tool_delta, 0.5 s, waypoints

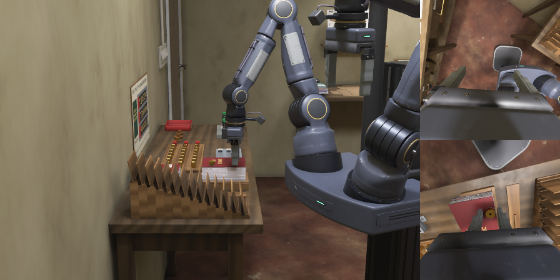R 80 518 1710, 0 100 0, -15 0 -99, 32. L 290 175 1115, 0 100 0, -37 0 93, 110. Base. Camera 619, 0 25 97, 100 1 0

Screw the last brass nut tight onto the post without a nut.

R500500500500500522468 L500500500 B500500500
